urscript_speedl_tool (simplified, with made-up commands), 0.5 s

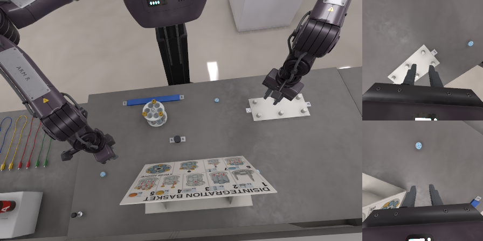R -323 662 161, 0 100 0, -58 0 82, 32. L 294 634 351, 0 100 -1, -74 0 67, 30. Base. Camera 790, -8 92 39, 100 9 0

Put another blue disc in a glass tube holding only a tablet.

right: speedl(in_tool([0.009, 0.001, 0.004, 0.00, -0.01, 0.00]), a=5)
right: rq_move(182)
left: speedl(in_tool([0.009, 0.003, -0.002, 0.00, -0.01, 0.00]), a=5)
left: rq_move(186)
set_base([0.096, -0.171, -0.007])
